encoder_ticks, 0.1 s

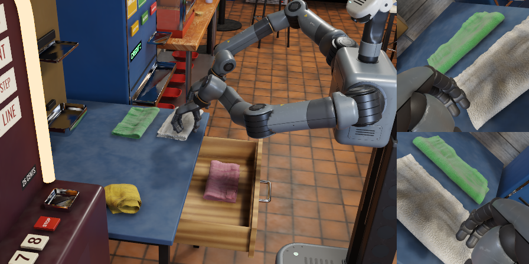R joints 96 79 -121 88 -87 26 -151, 614 -325 824, -4 -1 -100, 100 1 -4, 39, tips 17 19 124, 26 74 124, 6 75 124, -15 74 121. L joints 74 16 -79 75 43 -67 72, 637 -126 818, -4 2 -100, -98 18 4, 38, tips 17 -19 123, 26 -74 125, 6 -74 125, -15 -74 121. Torso joints 572. Base. Camera 403 1498 1705, 10 -87 -48, -99 -14 3
3136,2944,673,3044,1061,2345,335,39,17,19,124,26,74,124,6,75,124,-15,74,121,2891,2235,1151,2904,2535,1284,2872,38,17,-19,123,26,-74,125,6,-74,125,-15,-74,121,572,0,0,2048

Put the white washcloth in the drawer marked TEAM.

3104,2937,690,3003,1105,2331,274,39,17,20,124,26,75,124,6,75,124,-15,74,121,2902,2190,1146,2828,2538,1312,2851,38,17,-19,124,26,-74,124,6,-74,125,-15,-74,121,572,0,0,2048
